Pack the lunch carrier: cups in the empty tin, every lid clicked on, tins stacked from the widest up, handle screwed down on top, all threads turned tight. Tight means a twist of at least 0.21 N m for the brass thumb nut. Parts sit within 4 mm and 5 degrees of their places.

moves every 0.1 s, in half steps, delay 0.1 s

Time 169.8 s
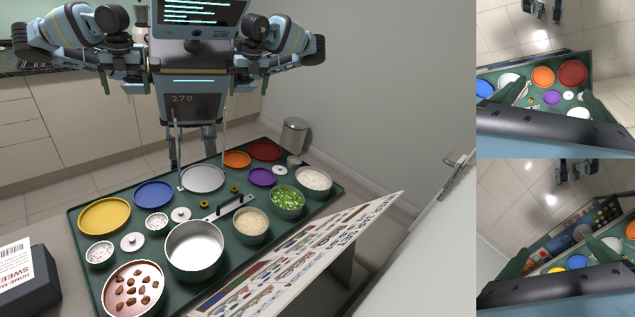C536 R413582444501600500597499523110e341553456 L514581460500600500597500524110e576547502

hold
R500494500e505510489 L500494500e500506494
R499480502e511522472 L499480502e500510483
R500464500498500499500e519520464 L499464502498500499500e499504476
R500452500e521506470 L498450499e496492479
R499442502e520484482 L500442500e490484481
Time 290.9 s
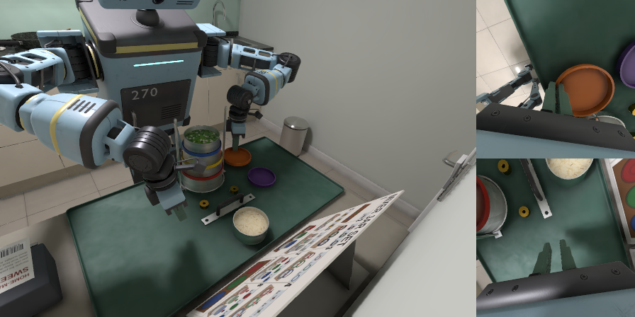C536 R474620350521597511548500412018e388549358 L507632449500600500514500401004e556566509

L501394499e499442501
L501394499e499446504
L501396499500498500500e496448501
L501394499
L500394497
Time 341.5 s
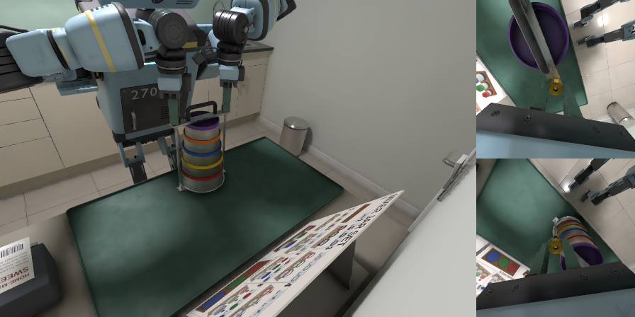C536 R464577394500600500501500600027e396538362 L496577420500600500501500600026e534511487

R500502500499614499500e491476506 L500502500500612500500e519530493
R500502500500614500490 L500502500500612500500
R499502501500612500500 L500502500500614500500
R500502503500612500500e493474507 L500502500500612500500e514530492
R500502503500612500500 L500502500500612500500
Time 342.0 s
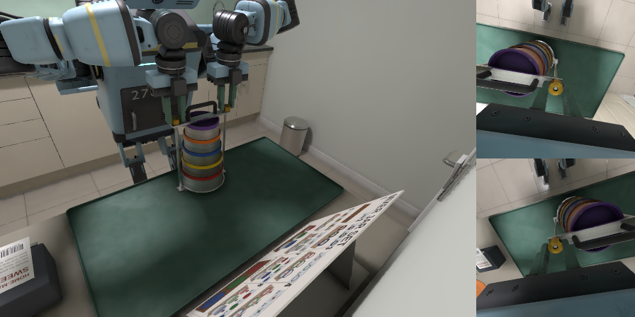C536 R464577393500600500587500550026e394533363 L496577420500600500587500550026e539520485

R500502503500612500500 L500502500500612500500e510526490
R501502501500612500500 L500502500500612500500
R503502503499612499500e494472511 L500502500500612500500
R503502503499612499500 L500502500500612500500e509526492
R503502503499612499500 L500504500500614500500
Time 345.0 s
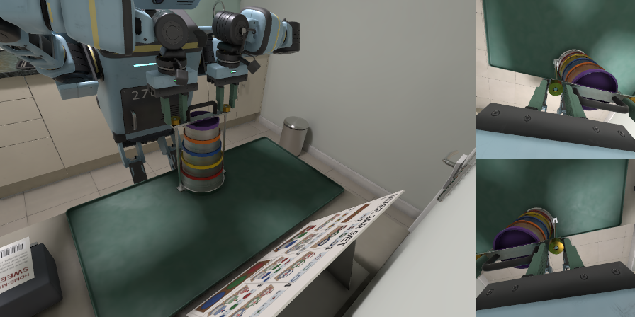C536 R464578394500600499429499429034e391517370 L496577420500600500429500429034e544536480

R500502500501388501500 L500502500500388500500e493474507
R501498501500388500500 L500500500500388500500
R500502500500390500500 L500502500500390500500e493476507
R500500500500392500500e502516493 L500498500500392500500
R500500500500394500500e501508496 L500498500500392500500e497486508
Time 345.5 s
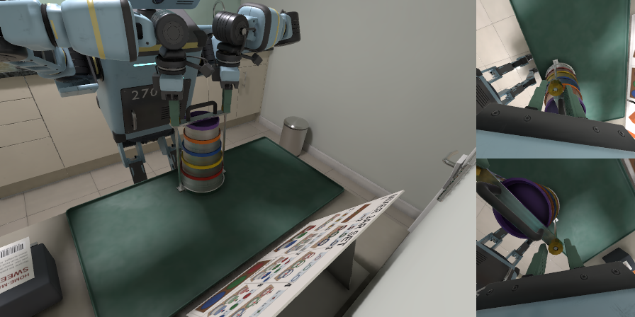C536 R464578394500600500524500403034e392525366 L496577420500600500524500403034e542529482

R500498500500394500500 L500498500500392500500
R500502500500392500500 L500502500500392500500
R500502500501390501500e506524492 L500502500500390500500e493476510
R500500500500388500500 L500500500500388500500
R501498501500388500500 L500498500500388500500e487468510
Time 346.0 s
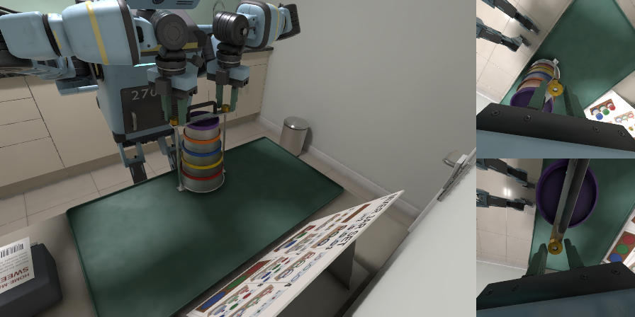C536 R464578393500600500595500468034e393530364 L496577420500600500595500469034e541525484

R500500500500388500500 L500500500500388500500
R501500499500388500500 L500498500500388500500e484468510
R500502500501388501500e506522494 L500502500500388500500
R500500500499388501500 L500500500500388500500
R500498500500388500500 L500498500499388501500
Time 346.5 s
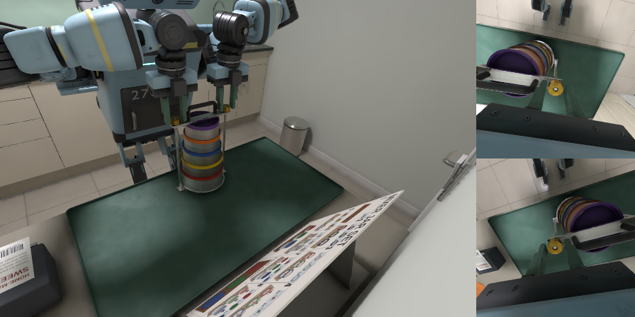C536 R464578394500600500575499566034e395537362 L496577420500600500575500566034e537516486

R500502500501388501500e507518496 L501500501499388501500e480470511
R500500500500388500500 L501500501500388500500
R499500501499390499500 L500500500500390500500e473466507
R500500500500424500500 L500498500500426500500
R500500500499468501500 L500498500500470500500
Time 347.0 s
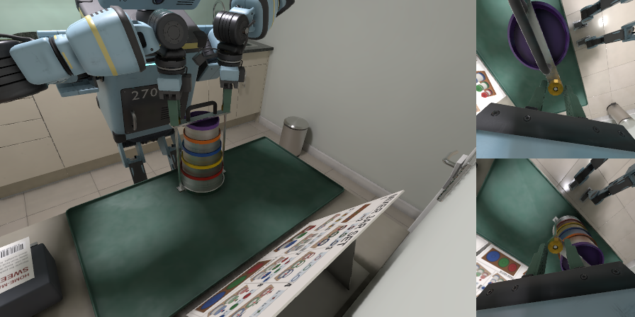C536 R464578394501600500485500599034e397542361 L496577420500600500484500599034e531508488

hold
R501500501
R500500500500502500485 L500500500500500500485
R500500500
hold
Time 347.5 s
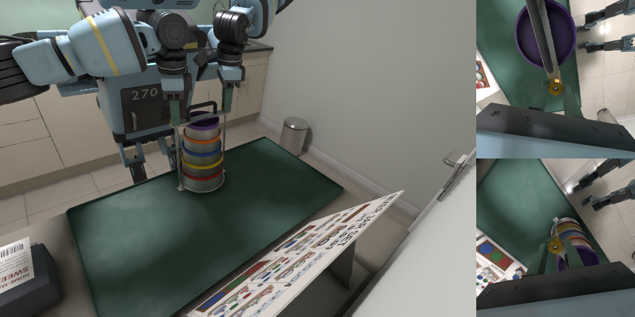C536 R464578394500600500479500598028e397542361 L496577420500600500478500597027e530507488

hold
R500500500500502500500 L500502500500504500500
R500500500500536500500 L500502500500538500500e523530492
R500502500500582500500 L500502500500582500500
R500502500501606499500e491480503 L500502500500606500500
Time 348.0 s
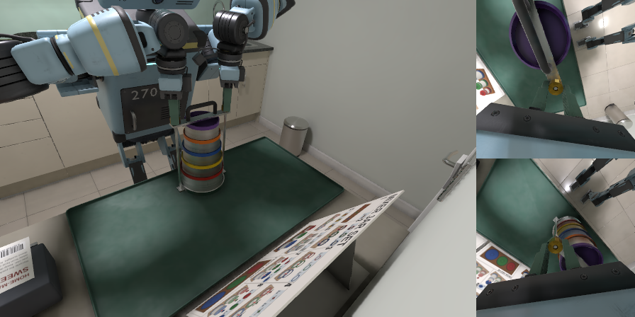C536 R464578394500600500497500600027e397542362 L496577420500600500497500600027e532509488

R500502500501612499500 L500502500500612500500
R500502500500612500500 L500502500500614500500e519532490
R501502501500612500500 L500502500500614500500
R501502501500612500500 L499502501500612500500
R501502501500612500500e491478506 L499502501500612500500e513530490
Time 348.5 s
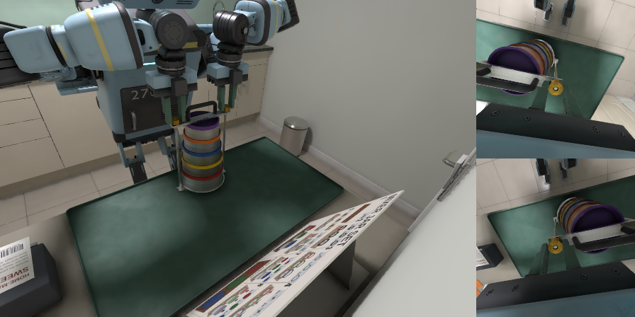C536 R464578393500600500585500553027e395537362 L496577420500600500584500554027e538519485

R501502501499612499500 L499502501500612500500
R501502501499612499500 L499502501500612500500e510528490
R503502503501612499500 L500502500501614499500
R503502503501612499500e494474508 L501502501501612499500e506520492
R503502503499612499500 L501502501500610500500e501508496
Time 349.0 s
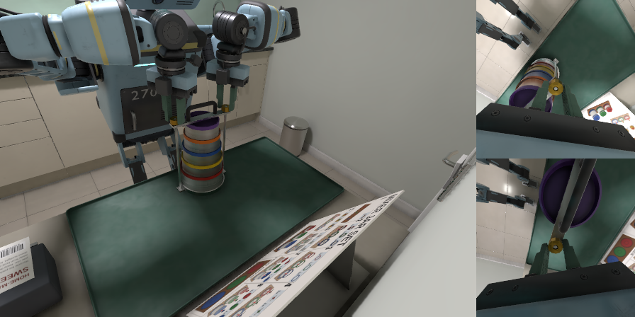C536 R464578393500600500589500454027e394531364 L496577420500600500589500454027e542527483

R503502503499610499500 L501502501500608500500
R504502501499608499500 L501504501500610500500e504522490
R504502501499610499500 L500504500500612500500
R503502500499612499500e494470514 L500504500500612500500e506524492
R503502500499612499500 L501504499500612500500
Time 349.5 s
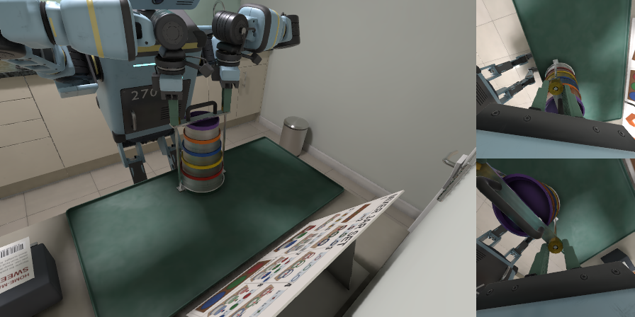C536 R464578394499600500507500400027e392524367 L496577420500600500508500400027e543531481

R503502500499612499500 L501504499500612500500e506522494
R503502500499612499500 L501504499500612500500
R504502499499612499500 L501504499500612500500
R503502497500612500500e498466521 L501504499500612500500e503522492
R501504499500612500500 L500504497500614500500
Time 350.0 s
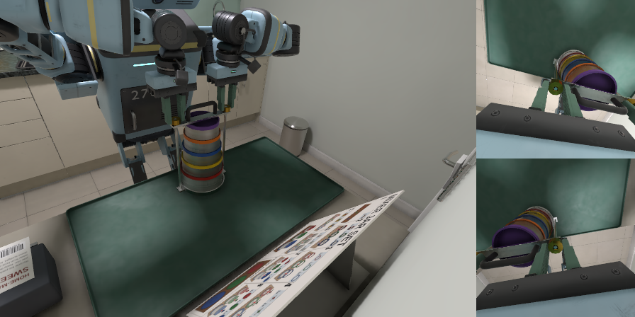C536 R464578394500600500418500443027e391517371 L496577421500600500418500443027e544538479

R501504499499612501500 L500504497500614500500
R500504497499612501500 L500504497500612500500e502520493
R500504497499612501510 L499504499500610500510
R500504497499580501507 L499504499500580500507
R500500497500536500500 L499504499500536500500
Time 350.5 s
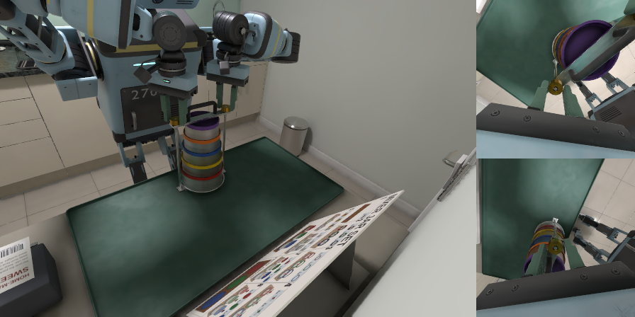C536 R464578394500600500408499540037e391508377 L496578421500600500408500539035e545543477

R500498500
R500498500500498500500 L500498500500498500500
R501500501500466500500e500522483 L500498500500466500500
R501500501500422500500 L501500499500422500500e498478507
R499502499500394500500 L501500499500396500500
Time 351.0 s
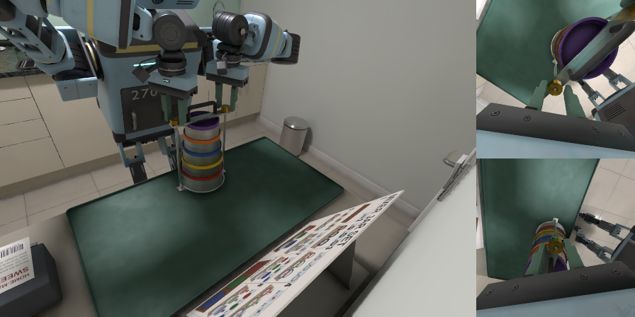C536 R464578394500600501405500531034e391508376 L496578421500600500405500530034e545544477

R499498499500388500500 L500498500500388500500
R500502500500388500500 L499502501500388500500e500482508
R501500501500388500500 L500500500500388500500
R500500500500388500500 L500500500500388500500e497476508
R500500500500388500500 L500500500500388500500
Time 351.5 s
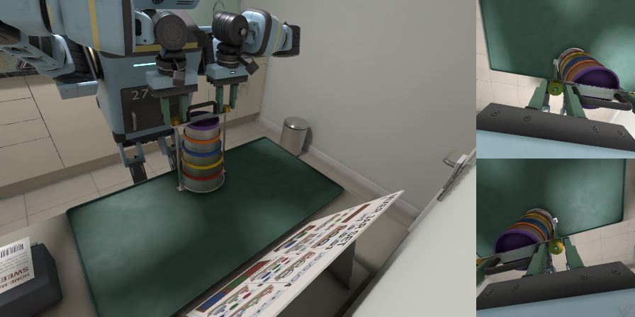C536 R464578394500600500425500434034e391518370 L496578420500600500425500434034e544538479

R500500500500388500500 L500500500500388500500
R500502500500388500500e504526487 L500500500500388500500e496476507
R500502500501390501500 L500500500500388500500
R500500500501392501500e503514494 L500500500500390500500e494474508
R500502500500392500500 L500502500500392500500
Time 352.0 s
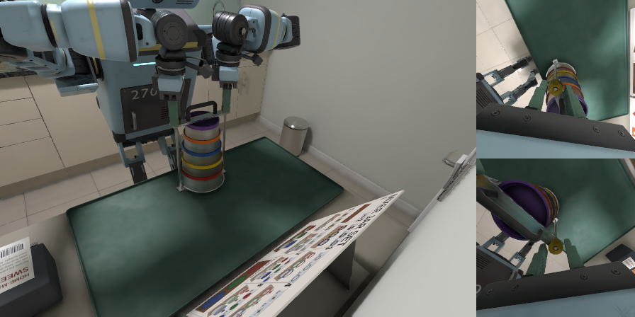C536 R464578394500600500518500402034e392526366 L496578420500600500519500402034e543532481

R500498500500390500500e503516494 L500498500500390500500e494476508
R500498500500388500500 L500498500500388500500
R501500501500388500500 L500500500500388500500e491474508
R500502500501388501500 L500502500500388500500
R500500500501388501500e506520494 L500500500500388500500e490472510
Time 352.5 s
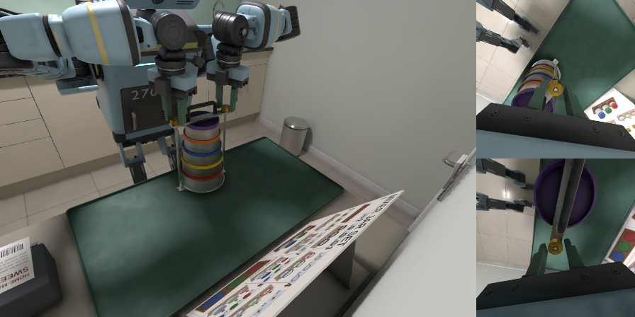C536 R464578394500600500593500464034e393531364 L496578420500600500594500465034e541526483

R501500499500388500500 L500500500499388501500
R500500500500388500500 L501498501500388500500e486468511
R501502501500386500500 L501500501500388500500
R500500500500386500500e507518496 L500498500500388500500e484468510
R500500500500388500500 L500500500499388501500
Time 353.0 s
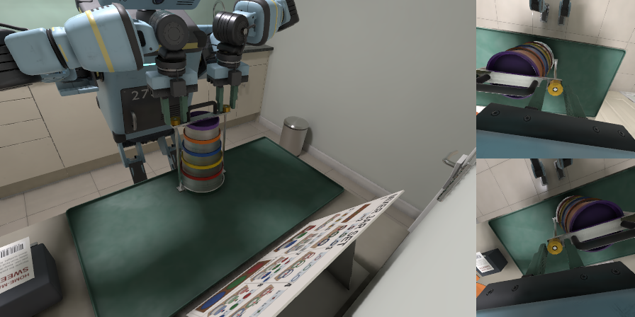C536 R464578394501600500578499563034e395538362 L496578420500600500577500563034e538518485

R500500500500388500500 L500500500500388500500e480468508
R500502500499388501500 L500502500500388500500
R500498500499388501500e507514499 L501498499500388500500e474464508
R500500500500418500500 L500498500500418500500
R500500500500462500500 L500500500500462500500
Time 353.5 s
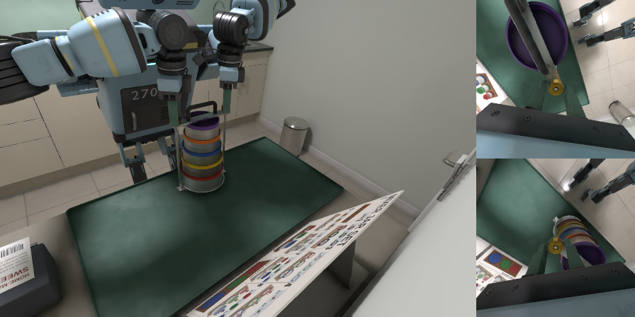C536 R464578394500600500487500599034e397542361 L496577420500600500487500599034e532509488

R500502500
hold
R501500501500500500485 L500500500500500500485
hold
hold
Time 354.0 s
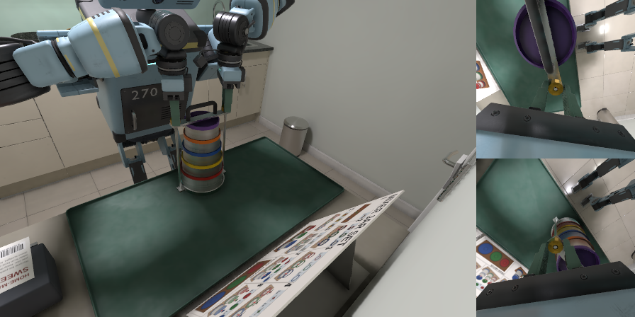C536 R464578394500600500478500598028e397543361 L496578420500600500478500598027e531508488

hold
hold
R500500500500530500500 L499500499500530500490e520526495
R500500500500574500490 L499500499500574500500
R500500500500602500500 L499500499499604501500
R500500500500610500500e491478503 L499500499499612501500
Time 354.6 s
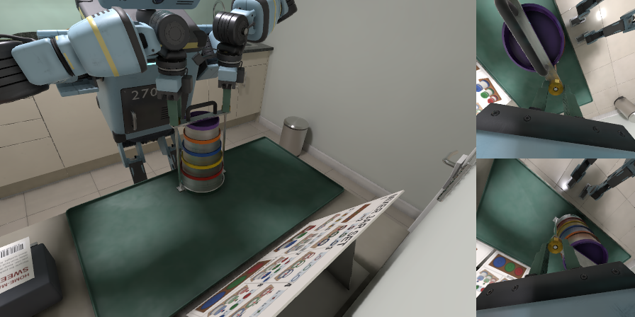C536 R464578394500600500513500599027e397542361 L496578420500600500512500599027e534512487

R499500501500612500500 L499500501500614500500
R499500501500614500500 L499500501500614500500e517532492
R500500503500612500500 L499500501501614501500
R500500503499612499500 L499500501501614501500e511526492
R500500503499612499500 L499500501500612500500
